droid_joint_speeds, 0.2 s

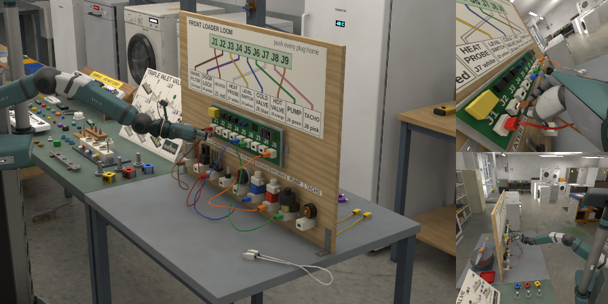R joints -72 60 60 -18 82, 294 837 253, -33 91 -26, 94 34 -2, 5, tips 16 33 124, 16 60 125, 6 45 62. Torso joints 668. Base. Camera 2581 470 995, -93 18 -33, 19 98 -1

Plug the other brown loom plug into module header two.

[-0.02, 0.09, -0.16, 0.04, 0.05, 1.00, 0.000, 0.000, 0.000, 0.000, 0.000, 0.000, 0.000, 0.000, 0.000, 0.000, 0.000, 0.000, 0.00]
